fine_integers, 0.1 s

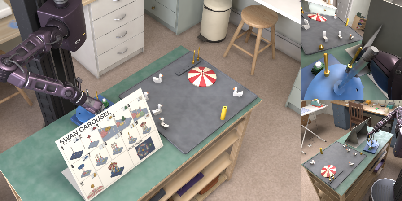R 366 -291 897, 1 33 -94, 100 4 2, 3, tips 13 29 105, 14 51 105, 6 38 54, -9 35 48, -18 35 44. Base. Camera 1019 -1246 2197, -26 62 -74, 92 39 0
36605,-29074,89682,-19991,-20846,-3627,256,1347,2926,10472,1379,5117,10527,582,3767,5366,-881,3530,4799,-1825,3468,4381,0,0,0

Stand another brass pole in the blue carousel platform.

36566,-29009,89290,-19982,-20864,-3590,29,1450,3802,10198,1485,4277,10254,580,3774,5365,-895,3547,4775,-1796,3467,4378,-2,-4,1
